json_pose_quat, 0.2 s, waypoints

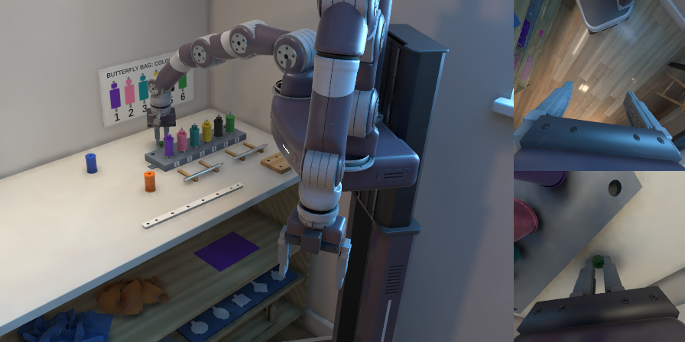R 402 -633 826, 0 -17 -98, 100 -3 0, 19. L 183 402 1039, -1 -1 -100, -87 50 0, 94. Base. Camera 471 1184 1704, -19 -85 -48, -98 20 4
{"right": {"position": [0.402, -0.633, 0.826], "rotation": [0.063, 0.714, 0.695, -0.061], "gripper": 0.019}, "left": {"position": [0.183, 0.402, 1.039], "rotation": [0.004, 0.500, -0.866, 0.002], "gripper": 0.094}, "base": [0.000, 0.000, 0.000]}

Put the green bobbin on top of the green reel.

{"right": {"position": [0.377, -0.637, 0.853], "rotation": [0.062, 0.709, 0.700, -0.061], "gripper": 0.011}, "left": {"position": [0.183, 0.402, 1.038], "rotation": [0.005, 0.500, -0.866, 0.003]}}
